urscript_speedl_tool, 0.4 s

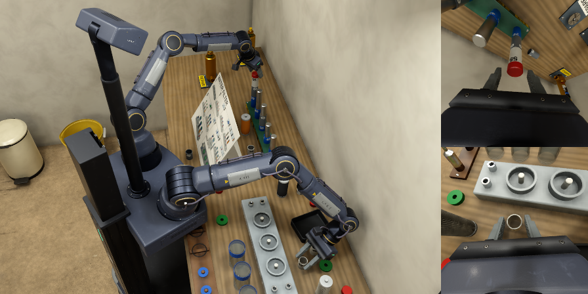R 274 1379 724, -62 73 -30, -43 0 90, 43. L 144 1178 1580, 31 91 26, -65 0 76, 56. Base. Camera 1416, -1 73 68, 100 2 0

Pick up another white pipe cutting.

speedl(in_tool([-0.002, 0.001, 0.000, 0.00, 0.01, 0.00]), a=5) # right
rq_move(255) # right
speedl(in_tool([0.000, 0.000, 0.000, 0.00, 0.00, 0.00]), a=5) # left
rq_move(125) # left
set_base([0.000, 0.000, 0.000])
